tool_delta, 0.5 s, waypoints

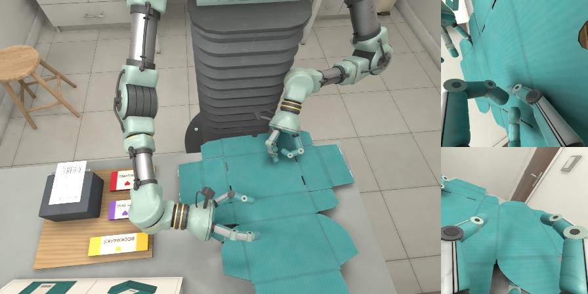R 74 609 104, 98 17 -8, -9 3 -100, 101, tips 0 -58 147, 50 29 147, -51 30 146. L 175 684 314, -26 57 -78, -33 70 63, 15, tips 0 -9 142, 16 -9 109, -16 -10 108. Base. Camera 697, 1 89 46, 100 -1 0

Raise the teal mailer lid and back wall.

R538444478508501461486t500499500i500500500m503497501 L495503505500499501501t500519509i500499500m500500500 B500500500
